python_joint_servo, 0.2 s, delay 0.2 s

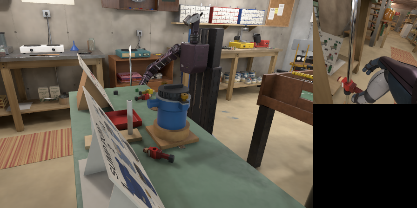R joints 31 49 -76 69 -1 -1 105, 486 -235 520, 10 48 -87, 99 -12 5, 56, tips 13 5 105, 20 73 105, 5 74 105, -8 34 56, -18 33 50. Torso joints 527. Base. Camera 1176 1222 1245, -51 -78 -37, -84 54 3
arm.servo_j([0.544, 0.851, -1.319, 1.205, -0.025, -0.020, 1.835])
arm.gripper.move(0.056)
arm.move_thumb(0.013, 0.005, 0.105)
arm.move_index(0.020, 0.073, 0.105)
arm.move_middle(0.005, 0.074, 0.105)
arm.move_ring(-0.008, 0.034, 0.056)
arm.move_little(-0.018, 0.033, 0.050)
torso.move(0.527)
base.move(0.000, 0.000, 0.000)

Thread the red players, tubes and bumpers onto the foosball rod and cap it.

arm.servo_j([0.672, 1.168, -1.451, 1.718, 0.048, -0.187, 1.912])
arm.move_ring(-0.008, 0.034, 0.055)
arm.move_little(-0.018, 0.033, 0.049)
